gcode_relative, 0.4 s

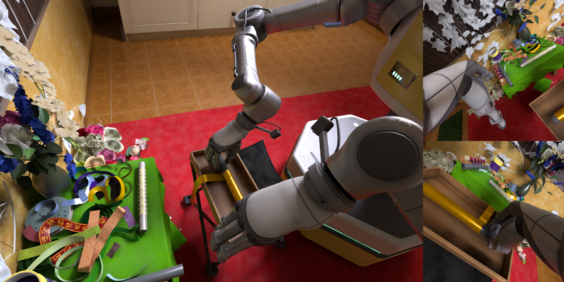R 551 -98 317, 7 3 -100, 98 19 7, 20, tips 16 32 134, 25 69 136, 6 68 135, -11 66 131. L 609 195 540, 0 0 -100, -100 0 0, 104, tips 9 10 133, 25 -112 135, 6 -113 135, -11 -113 131. Camera 741 312 938, -22 -62 -76, -96 27 6

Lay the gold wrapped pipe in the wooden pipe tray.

T1 G91 G1 X-0.3 Y0.1 Z-7.1 A0.0 B0.0 C0.0 S5.7
T2 G91 G1 X0.0 Y0.1 Z0.0
